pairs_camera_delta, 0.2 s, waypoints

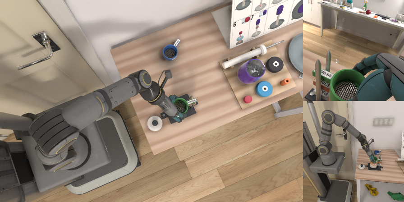R 104 21 938, 49 -4 87, 38 91 -17, 58, tips 14 3 105, 18 74 105, 3 74 105. Base. Camera 1819, 0 -16 -99

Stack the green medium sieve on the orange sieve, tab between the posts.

position x=+0 y=+0 z=+0 grip=+5 thumb thumb_x=+0 thumb_y=-3 thumb_z=+0 index index_x=+0 index_y=+2 index_z=+0 middle middle_x=+0 middle_y=+2 middle_z=-1 | base forward=+0 left=+0 turn_left=+0.0
